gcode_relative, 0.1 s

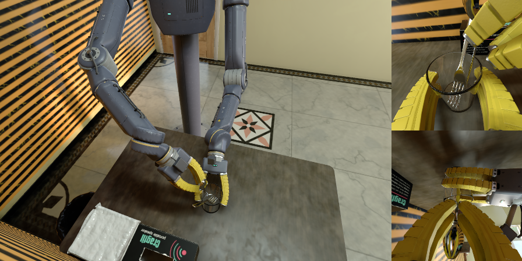R 814 1 124, 31 59 -74, -78 61 16, 2. L 839 33 44, 91 -23 -34, -25 -97 0, 72. Camera 1103 -15 742, -66 3 -75, 8 100 -4

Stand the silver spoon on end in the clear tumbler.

T1 G91 G1 X0.1 Y0.0 Z-1.8 A0.0 B0.0 C0.0 S20.3
T2 G91 G1 X0.0 Y0.1 Z0.0 A0.0 B0.0 C0.0 S65.8
